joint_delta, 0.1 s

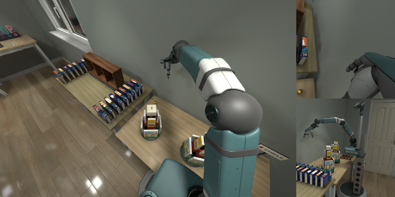R joints -43 32 67 44 0, 551 473 458, 1 0 -100, 73 68 1, 64, tips 16 -8 124, 15 98 125, 6 44 75. Torso joints 646. Base. Head 37 50. Camera 1 219 874, 51 39 -77, 60 -80 0

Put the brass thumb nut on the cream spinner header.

R497532505464502483t500513500i500489500m500500500 B500500500 E499500
